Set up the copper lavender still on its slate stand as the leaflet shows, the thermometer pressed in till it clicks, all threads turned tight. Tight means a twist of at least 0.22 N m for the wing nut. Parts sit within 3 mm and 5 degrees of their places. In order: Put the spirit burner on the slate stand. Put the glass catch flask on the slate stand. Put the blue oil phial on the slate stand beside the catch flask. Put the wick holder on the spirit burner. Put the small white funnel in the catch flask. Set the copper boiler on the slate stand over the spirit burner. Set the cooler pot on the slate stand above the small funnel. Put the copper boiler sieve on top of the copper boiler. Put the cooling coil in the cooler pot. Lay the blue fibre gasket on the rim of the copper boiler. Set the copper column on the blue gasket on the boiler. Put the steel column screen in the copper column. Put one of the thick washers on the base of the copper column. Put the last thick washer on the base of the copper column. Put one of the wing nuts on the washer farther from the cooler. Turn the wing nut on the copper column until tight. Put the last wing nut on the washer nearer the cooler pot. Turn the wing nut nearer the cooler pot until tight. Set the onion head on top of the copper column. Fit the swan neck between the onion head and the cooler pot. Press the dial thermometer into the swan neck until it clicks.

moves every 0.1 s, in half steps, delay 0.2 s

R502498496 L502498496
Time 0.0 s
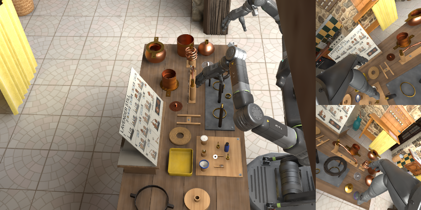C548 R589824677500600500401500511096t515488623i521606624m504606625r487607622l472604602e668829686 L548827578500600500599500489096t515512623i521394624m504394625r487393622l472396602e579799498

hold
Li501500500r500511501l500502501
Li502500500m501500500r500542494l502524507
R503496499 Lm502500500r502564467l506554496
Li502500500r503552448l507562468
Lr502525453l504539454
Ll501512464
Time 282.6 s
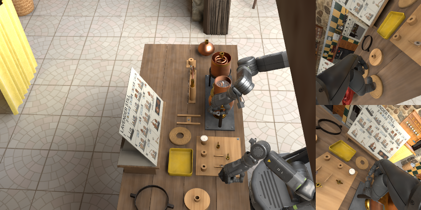C548 R558853556500600500400500502008t517530606i518563608m507545564r490542558l478541553e602839627 L564870464497594466600500492014t517473606i518432608m506456574r490460566l478461560e646838426

R518426591501476498500e528440596
R519430593499476497500e538456588
R520434596498476499500
R519444601500476500500
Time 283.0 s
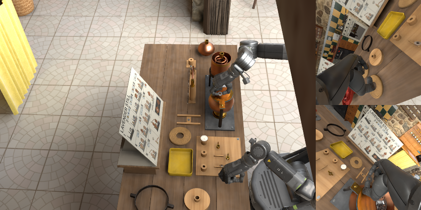C548 R561837575500600500401500484008t517530606i518563608m507545564r490542558l478541553e608827647 L564870465497594466600500492014t517473606i518432608m506456574r490460566l478461560e646838426

R518456602500478500500
R518478602500482500500
R519504593500484500500
R516538576501486498500
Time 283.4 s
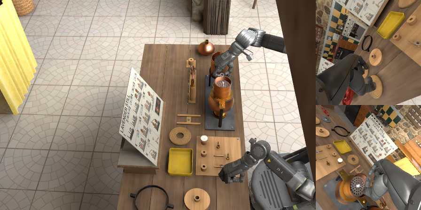C548 R565827596499600500405499468008t517530606i518563608m507545564r490542558l478541553e621823663 L564870465497594466600500492014t517473606i518432608m506456574r490460566l478461560e646838426

R512566563501488498500
R510588541500492500500
R507598526500496500500
R504590514500498500500
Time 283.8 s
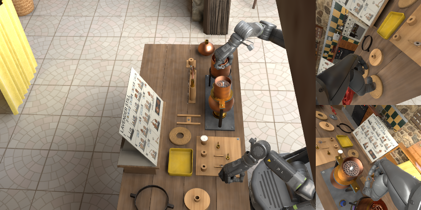C548 R567837611500600500409500459008t517530606i518563608m507545564r490542558l478541553e637825674 L564870465497594466600500492014t517473606i518432608m506456574r490460566l478461560e646838426

R503574504
R500548500
R501528498
R503512499
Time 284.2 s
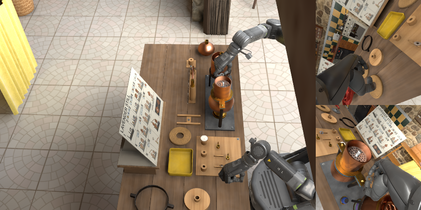C548 R568855613500600500410500457008t517530606i518563608m507545564r490542558l478541553e644827677 L564870465497594466600500492014t517473606i518432608m506456574r490460566l478461560e646838426

R503504499
hold
hold
R500498500
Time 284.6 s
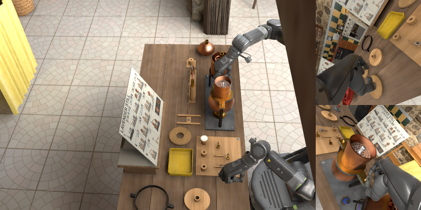C548 R568857614500600500410500457008t517530606i518563608m507545564r490542558l478541553e645827677 L564870465497594466600500492014t517473606i518432608m506456574r490460566l478461560e646838426

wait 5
R502498496
hold
Rt499501500i501495498
hold
hold
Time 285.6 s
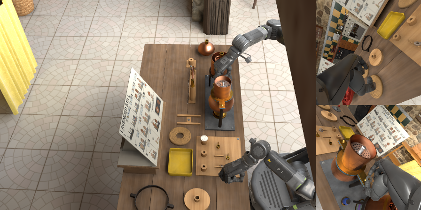C548 R568857613500600500410500457008t517530606i518563608m507545564r490542558l478541553e645827677 L564870465497594466600500492014t517473606i518432608m506456574r490460566l478461560e646838426

R501500498
R501504498
R501506498
R501506498
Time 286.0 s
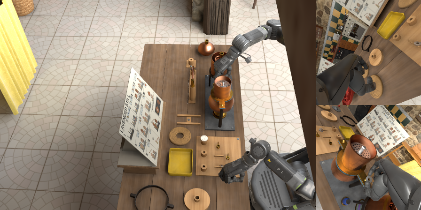C548 R568858613500600500410500457009t517530607i518562608m507545564r490542558l478541553e645828677 L564870465497594466600500492014t517473606i518432608m506456574r490460566l478461560e646838426

R501506498t500503498
R502504501
R502502501
hold
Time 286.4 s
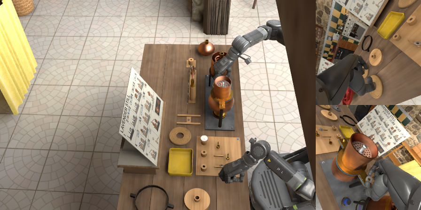C548 R568859613500600500410500457009t517530607i518562608m507545564r490542558l478541553e645828677 L564870465497594466600500492014t517473606i518432608m506456574r490460566l478461560e646838426

R500500500
hold
hold
hold
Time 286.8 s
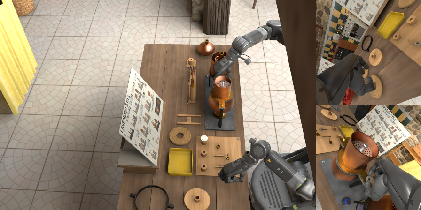C548 R568860613500600500410500457009t517530607i518562608m507545564r490542558l478541553e645828677 L564870465497594466600500492014t517473606i518432608m506456574r490460566l478461560e646838426

Rt500501499i500498499
Rt499500500i500499500
R501500498t500499500i500501500
Rt500498500i500502500
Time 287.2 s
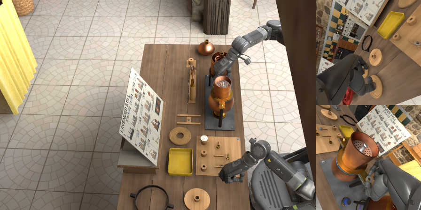C548 R568860613500600500410500457009t517530607i518562608m507545564r490542558l478541553e645828677 L564870465497594466600500492014t517473606i518432608m506456574r490460566l478461560e646838426

Rt500497500i500503500
Rt500495500i499506500m500499504r500499503l500500502
Rt500497500m500499507r500499504
Rt500498499m500499507l501498504
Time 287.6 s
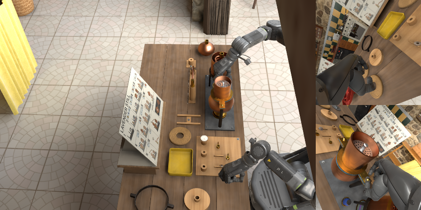C548 R568860613500600500410500457013t517526607i518566608m507544565r490542558l478541553e645828677 L564870465497594466600500492014t517473606i518432608m506456574r490460566l478461560e646838426

Rm500500506l500499503
Rr500500502
R502498501r500500502l500500502
Rm500500501r500500502
